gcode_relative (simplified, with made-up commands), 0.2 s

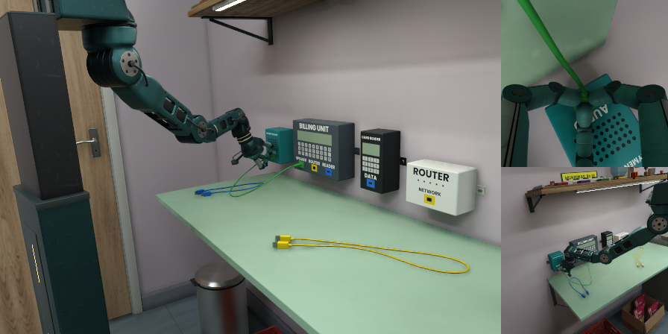R 748 173 90, 81 15 -57, 45 47 76, 6, tips 0 -13 137, 12 7 137, -6 3 132. Base. Camera -340 -998 420, 63 74 -22, 75 -66 -6

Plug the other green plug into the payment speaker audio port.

G91 G1 X3.9 Y-0.9 Z0.2 A0.0 B0.0 C0.0 S0.0
